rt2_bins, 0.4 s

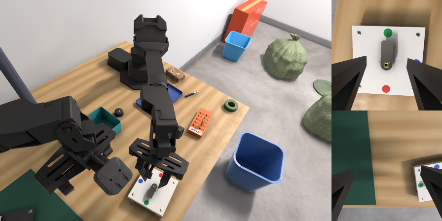R 349 -66 209, -2 -4 -100, -2 100 -4, 66. L 453 54 109, 10 -20 -98, -99 -15 -7, 40. Camera 558 -146 660, -31 58 -75, 80 58 12

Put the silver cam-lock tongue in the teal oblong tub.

0 128 128 128 128 128 128 0 130 127 116 127 127 132 103
